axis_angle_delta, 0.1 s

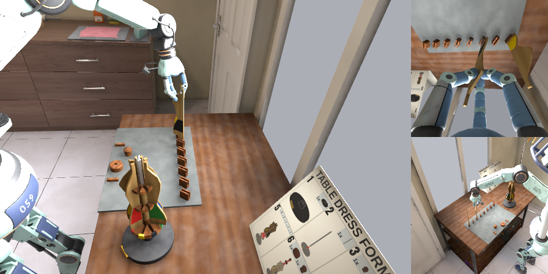R 512 357 244, 20 -12 -97, 50 87 0, 1, tips 0 -11 146, 5 5 145, -6 5 145. Base. Camera 554 -508 717, 8 79 -61, 100 -4 7

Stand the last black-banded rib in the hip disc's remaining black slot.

position: 0.0 -1.4 3.8; rotation: 0.25 0.04 -0.97 5.0; gripper: 1.0; thumb: 0.0 1.9 -1.1; index: -1.8 -1.3 -1.4; middle: 1.9 -1.4 -1.5
base: 0.0 0.0 0.0
